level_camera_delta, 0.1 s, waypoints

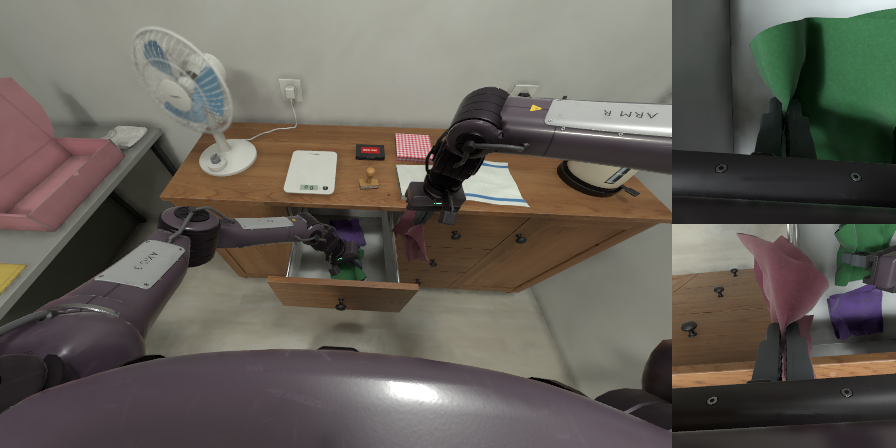R 214 463 339, 0 100 7, -100 0 5, 3. L 78 749 350, 59 80 -5, -80 60 3, 3. Base. Head 3 54. Camera 1359, 0 82 58, 100 0 0

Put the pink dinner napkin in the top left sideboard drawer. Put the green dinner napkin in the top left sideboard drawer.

R500500500500501500501 L526512500501499497501 B500500500 E499500
